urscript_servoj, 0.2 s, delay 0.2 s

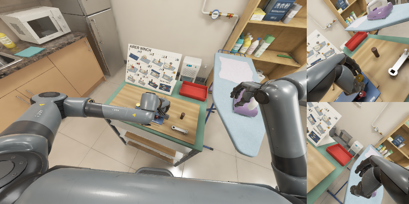R joints -1 42 14 138 36 -99 30, 461 -366 233, 0 1 -100, 99 -17 0, 38, tips 17 19 124, 26 74 125, 6 74 125, -13 40 67. L joints 56 48 -82 125 27 -63 69, 460 -28 82, -2 0 -100, -84 54 2, 29, tips 17 -24 123, 26 -69 125, 6 -69 125, -13 -40 66. Torso joints 727. Camera 124 6 614, 61 5 -79, 8 -100 0
servoj([-0.0193, 0.7262, 0.2398, 2.4155, 0.6360, -1.7338, 0.5179]) # right
rq_move(154) # right
set_thumb([0.017, 0.019, 0.124]) # right
set_index([0.026, 0.074, 0.125]) # right
set_middle([0.006, 0.074, 0.125]) # right
set_ring([-0.013, 0.040, 0.067]) # right
servoj([0.9705, 0.8407, -1.4366, 2.1773, 0.4632, -1.0931, 1.1989]) # left
rq_move(178) # left
set_thumb([0.017, -0.024, 0.123]) # left
set_index([0.026, -0.069, 0.125]) # left
set_middle([0.006, -0.069, 0.125]) # left
set_ring([-0.013, -0.040, 0.066]) # left
set_torso([0.727])

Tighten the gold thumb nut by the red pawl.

servoj([-0.0220, 0.7252, 0.2392, 2.4156, 0.6339, -1.7306, 0.5171]) # right
rq_move(153) # right
set_ring([-0.013, 0.041, 0.067]) # right
servoj([0.8828, 0.4954, -1.3756, 2.0149, 0.3350, -1.8110, 1.9085]) # left
set_thumb([0.017, -0.025, 0.123]) # left
set_index([0.025, -0.069, 0.125]) # left
set_torso([0.728])
